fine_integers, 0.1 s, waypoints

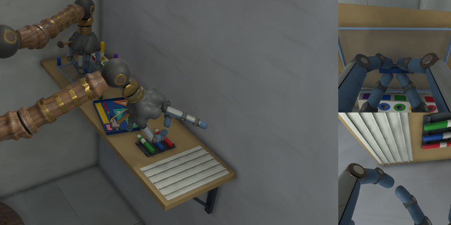R 720 -327 930, 61 -8 -79, 62 66 41, 10, tips 0 -15 163, 146 0 158, 0 15 163, -146 0 158. L 648 303 810, 0 0 -100, -84 54 0, 20, tips 0 21 178, 19 1 178, -1 -19 177, -19 -1 177. Camera 152 -1278 1770, 42 70 -57, 89 -44 11
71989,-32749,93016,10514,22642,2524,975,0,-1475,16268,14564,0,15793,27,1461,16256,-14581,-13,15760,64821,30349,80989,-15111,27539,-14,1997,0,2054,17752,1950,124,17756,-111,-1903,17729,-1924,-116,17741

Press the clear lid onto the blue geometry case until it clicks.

71973,-32789,93005,10540,22695,2534,890,0,-1407,16248,14574,0,15818,27,1410,16259,-14537,-14,15826,64959,29547,83005,-15223,27423,-41,523,0,1279,17354,787,-13,17177,100,-765,17160,-783,34,17168
